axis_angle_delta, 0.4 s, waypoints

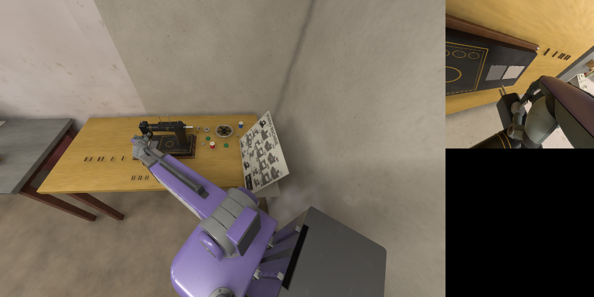R 757 -165 954, 54 -83 -10, 61 47 -64, 3, tips 18 31 104, 18 65 104, 7 33 70, -8 28 64, -17 31 56. Base. Head -55 52. Camera -1 110 1669, 35 -50 -79, -82 -58 0

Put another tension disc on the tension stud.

position: 0.0 -0.1 0.0; rotation: -0.35 0.38 -0.86 0.1; gripper: 0.6; thumb: 0.0 -0.2 0.0; index: 0.0 0.1 0.0; middle: 0.0 0.0 0.1; little: 0.0 0.0 0.1
